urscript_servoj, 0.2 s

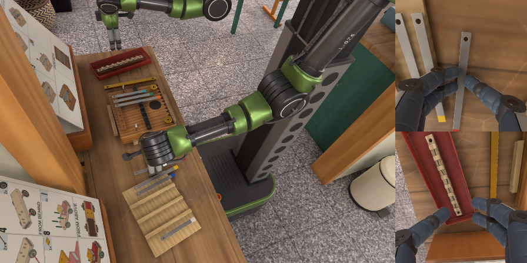R joints 7 10 91 -40 -94 -102, 527 -344 147, 0 0 -100, -1 100 0, 28, tips 0 -23 145, 12 22 147, -12 22 147. L joints 0 11 68 41 -81 84, 519 148 18, 0 0 -100, 2 -100 0, 5, tips 0 12 146, 12 -10 146, -12 -11 147. Torso joints 814. Base. Camera 618 556 808, -30 -51 -81, -92 36 12
servoj([0.1176, 0.1774, 1.5835, -0.6924, -1.6352, -1.7889]) # right
rq_move(198) # right
set_thumb([0.000, -0.023, 0.145]) # right
set_index([0.012, 0.022, 0.147]) # right
set_middle([-0.012, 0.022, 0.147]) # right
servoj([-0.0043, 0.1889, 1.1899, 0.7101, -1.4112, 1.4619]) # left
rq_move(245) # left
set_thumb([0.000, 0.012, 0.146]) # left
set_index([0.012, -0.010, 0.146]) # left
set_middle([-0.012, -0.011, 0.147]) # left
set_torso([0.814])
set_base([0.000, 0.000, 0.0000])

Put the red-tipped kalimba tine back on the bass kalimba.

set_thumb([0.000, -0.023, 0.146]) # right
servoj([-0.0043, 0.1883, 1.1887, 0.7102, -1.4091, 1.4603]) # left
rq_move(255) # left
set_thumb([0.000, 0.007, 0.146]) # left
set_index([0.012, -0.006, 0.146]) # left
set_middle([-0.012, -0.007, 0.147]) # left
set_base([0.000, 0.000, 0.0001])
